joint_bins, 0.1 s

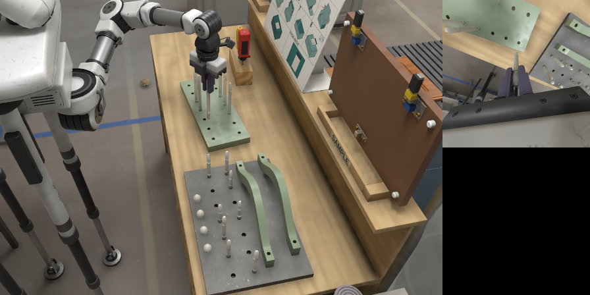R joints -72 107 69 116 66 101 92, 630 70 262, -1 1 -100, 62 -79 -1, 11. Torso joints 631. Camera 448 -966 1079, 15 68 -72, 98 -21 0

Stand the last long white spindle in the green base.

121 123 131 126 134 128 139 0 128
